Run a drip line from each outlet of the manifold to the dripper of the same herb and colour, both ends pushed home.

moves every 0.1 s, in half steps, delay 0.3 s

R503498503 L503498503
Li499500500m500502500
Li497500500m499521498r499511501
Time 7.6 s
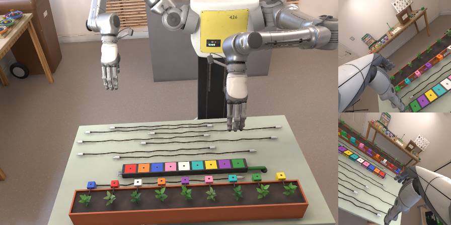C540 R434669513500600500495500400104t509490633i525612635m507613635r489613631e434570610 L544664440500600500505500600103t509510633i525388635m507387635r489387631e630616489

Li494500500m498547484r499545493
Li493500500m500557458r500563468
Lm501540454r501552444
Lm502516468r502523451
hold
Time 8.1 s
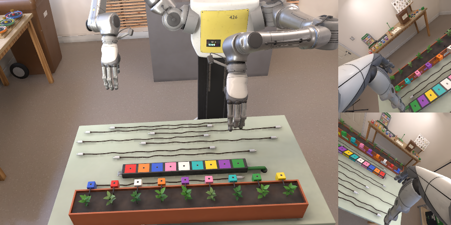C540 R434669513500600500495500400104t509490633i525612635m507613635r489613631e434570610 L544664440500600500505500600087t509510633i520388635m505425625r487420629e630616489

Lm500501493r500500492
hold
Ri499500500m500498500 Lm500500497
Ri497500500m499479498r500489501
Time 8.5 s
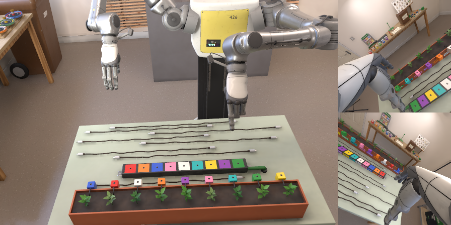C540 R434669513500600500495500400104t509490633i525612635m507613635r489613631e434570610 L544664440500600500505500600073t509510633i517389635m507453584r489457573e630616489

Ri494500500m498453484r499455493
Ri493500499m500443458r499437468
Rm501460454r500448443
Rm502484468r500477450
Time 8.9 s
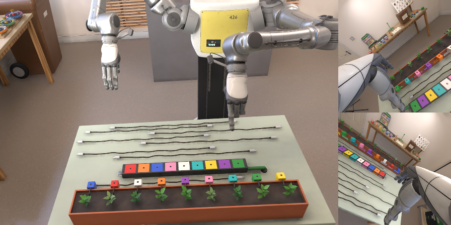C540 R434669513500600500495500400099t509490633i523612635m506598634r489605632e434570610 L544664440500600500505500600073t509510633i517389635m507453580r489457572e630616489

Rr501495478
Rm500499493r501500494
Rr501501497
Rm500500497
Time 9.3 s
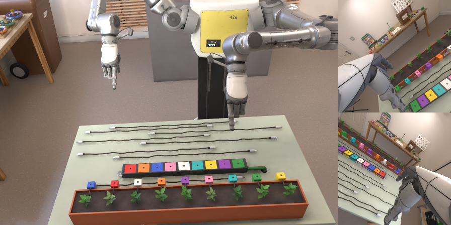C540 R434669513500600500495500400074t509490633i517612634m506548586r488543575e434570610 L544664440500600500505500600073t509510633i517389635m507453580r489457572e630616489

R500496503t501505501i500492502 Lt501495501i500503501
R500494503t501508501i499488502 L501494501t501492501i499506501
R503492503t502510500i500487501 L501492501t502490500i500509500
Rt502510500i500489500 Lt502490500i500510500
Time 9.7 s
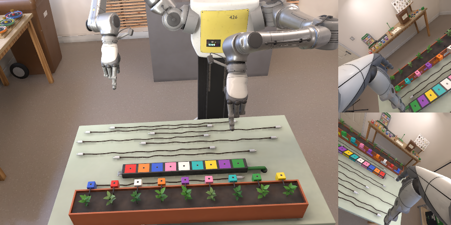C540 R434669513500600500495500400073t509490633i517612634m506547580r489544571e434570610 L544664440500600500505500600072t509510633i517389635m507453580r489457572e630616489

Rt502510500i500490500 Lt502490500i500509500
Rt502510500i500490500 Lt502490500i500510500
Rt502510500i500490500 Lt502490500i500510500
Rt502510500i500489500 Lt502490500i500510499
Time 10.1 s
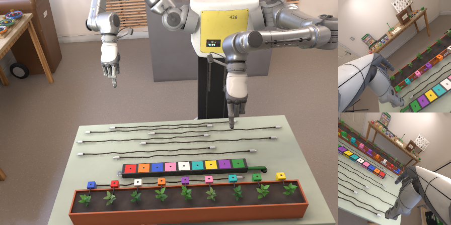C540 R434668513500600500495500400052t511503634i516595636m507547580r489544571e434570611 L544663440500600500505500600054t511497634i517401636m507453580r489457572e630615489

Rt502510500i500489500 Lt502490500i500509500
R502496504t502509500i500489500 L504496504t502491500i500510500
R503494506t501508500i500489499 L506496505t501492500i499510500
Rt501507500i500494499 Lt501493500i500511500
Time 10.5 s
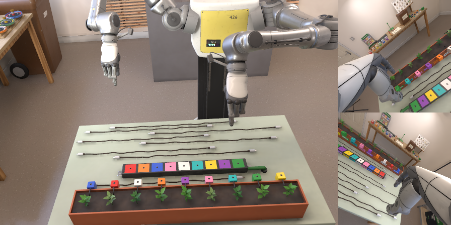C540 R434668513500600500495500400033t513516634i516582636m507547580r489544571e434570611 L544663440500600500505500600035t513485634i517414635m507453580r489457572e630615489

Rt501508500i500495500 Lt501493500i500505500
Rt500501500i500498500 Lt501492500i500506500
Rt501516496i503481495m500500498r500500498 Lt500498500i500506499
Rt500501500i500499500m500499500r500499500 Lt501482495i503523493m500500498r500499497
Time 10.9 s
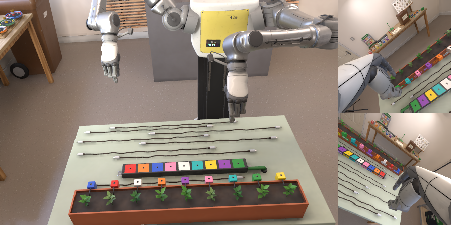C540 R434667514500600500495500400017t514526634i517571635m507547580r489544571e434570611 L544663440500600500505500600018t514475634i516427636m507453580r489457572e630615489

R503496503t500502501m500500501r500500501 L503496503t500499500i500501500m500500501r500499500
R503486503t499503500i499500500m500500501r500500501e497490494 L503486503t500498500i500500501m500500501e497490500
R503472503t502524492i503477491m500500497r500501497e495474493 L503472503t501485495i502511495m500500498r500500499e496476499
R501456501t500500501i499503501m500500499r500501500e497460494 L501456501t499502501i499495501m500500499r500501500e496462499
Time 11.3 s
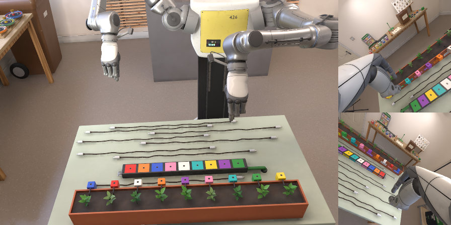C540 R434668514500600500495500400005t516534633i518563634m507547580r489543571e434569611 L544663440500600500505500600000t517462632i518442632m507453579r489456570e630615489

R503446503m500500501r500500501e501454499 L502446504e496454499
R502446504e501456499 L502446504e497454500
R502448504e500456497 L503450503m500500501e497456500
R501454501e497458494 L503456500e497460500
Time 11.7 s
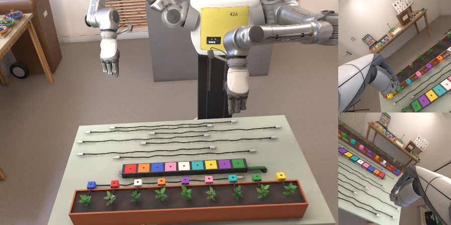C540 R434661514500600500495500400000t517540633i518560634m507547579r489544570e435562612 L544656440500600500505500600000t517460632i518439634m507453579r489457571e630608489

R501456501e495458493 L501458501e497460500
R501458501e495458493 L503458503e499460499
R503454503e497458494 L503454503e499460499
R503456503e497458494 L503454503e497460500
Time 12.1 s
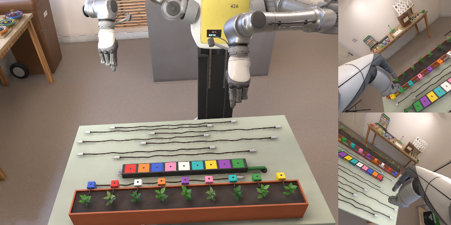C540 R435651514500600500495500400008t516533635i516568636m507547581r489544571e435553612 L544646440500600500505500600008t516467634i516432635m507453580r489457571e630598489

R503458503e495458493 L503460503e496462499
R502470504e492462488 L503472503e497468497
L501486501
hold
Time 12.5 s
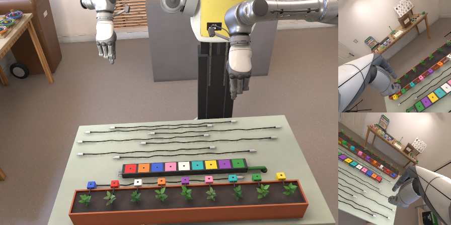C540 R434642514500600500495500400008t516533635i516568636m507547581r489544571e435544612 L544637440500600500505500600008t516467634i516432635m507453580r489457571e630590489

hold
hold
hold
R503496503
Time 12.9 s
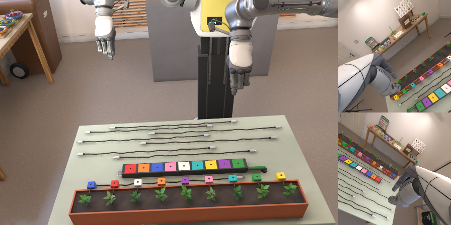C540 R434640514500600500495500400008t516533635i516568636m507547581r489544571e434542611 L544635440500600500505500600008t516467634i516432635m507453580r489457571e630588489

B499494501
L503498503 B497484503
B494471505
B491461506
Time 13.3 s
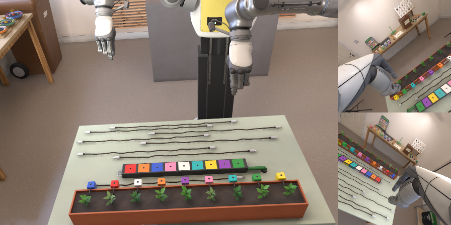C540 R434640514500600500495500400008t516533635i516568636m507547581r489544571e434542611 L544635440500600500505500600008t516467634i516432635m507453580r489457571e629587489

B490452507
B489445509
B488441510
B487440510
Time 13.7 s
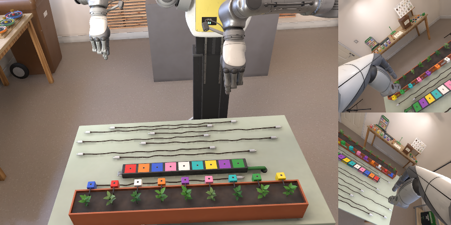C540 R424640515500600500496500400008t516533635i516568636m507547581r489544571e419542613 L535635443500600500504500600008t516467634i516432635m507453580r489457571e617587494

B488442509
B489445509
B490451508
B491459506
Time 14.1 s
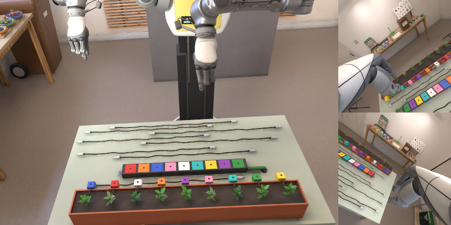C540 R402640518500600500499500400008t516533635i516568636m507547581r489544571e395542615 L514635449500600500501500600008t516467634i516432635m507453580r489457571e596587502

B494470505
B496481503
hold
hold
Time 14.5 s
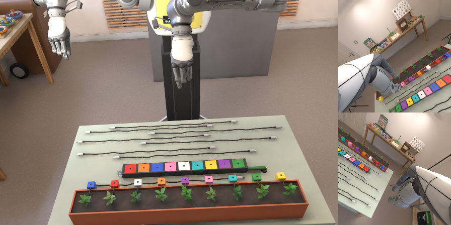C540 R384640519501600500501500400008t516533635i516568636m507547581r489544571e378541616 L498635453501600500499500600008t516467634i516432635m507453580r489457571e581588508

hold
hold
hold
L496498504
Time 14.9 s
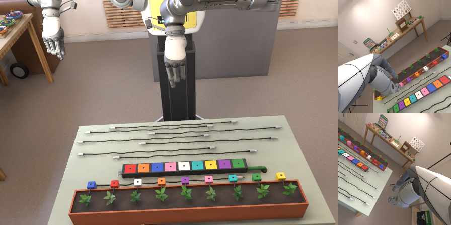C540 R383640519500600500501500400008t516533635i516568636m507547581r489544571e376541617 L497635453500600500498500600008t516467634i516432635m507453580r489457571e580588508

L500498503
L502500504502498504500
L497504506502496510500
L489506509502492515500e499504499
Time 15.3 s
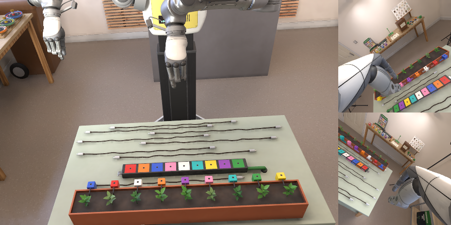C540 R382640519500600500501500400008t516533635i516568636m507547581r489544571e375542617 L496635454500600500499500600008t516467634i516432635m507453580r489457571e579587508

L479508511504490520500e497498500
L471510514507488525500e496500499
L467512518510484531500e499504499
L464512521513480536500e501508499
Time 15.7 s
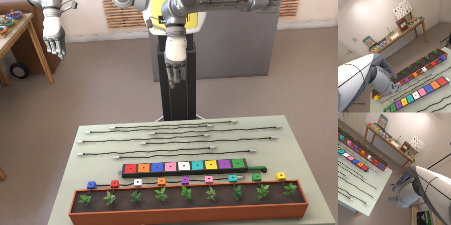C540 R383640519500600500501500400008t516533635i516568636m507547581r489544571e376542617 L494636454493600501495498600008t516467634i516432635m507453580r489457571e579588508

L461514524515476540500e501510499
L457514526519472544500e501510499
L454510526523466548500e501510499
L452510529528462553500e500514497
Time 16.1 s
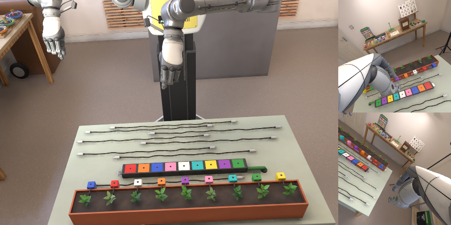C540 R382640519500600500501500400008t516533635i516568636m507547581r489544571e376542617 L485639458470595507484488598008t516467634i516432635m507453580r489457571e580589508

L450508531534458555500e506510500
L455506532541456556500e506510500
L457502529547450559500e506512500
L462500527554446560500e504516498
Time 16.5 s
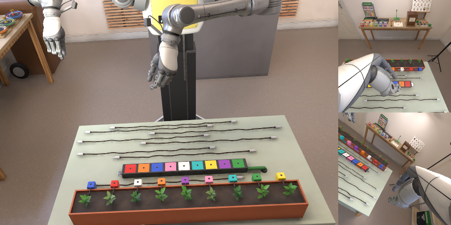C540 R382640519500600500501500400008t516533635i516568636m507547581r489544571e376542617 L474641464437577510469463588008t516467634i516432635m507453580r489457571e580590508

L464500524561442561500e504516498
L470498521566440561500e508516500
L474498520573436559500e508516500
L477500519582434559500e504520498
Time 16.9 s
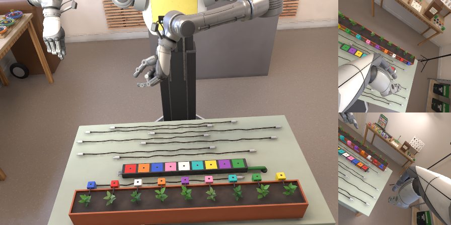C540 R382640519500600500501500400008t516533635i516568636m507547581r489544571e376542617 L463640469409542502466423555008t516467634i516432635m507453580r489457571e582592508

L475502521591434561500e504518498
L474504525601432565500e497520497
L472504528612430567500e496524496
L473510524622428568500e491528495
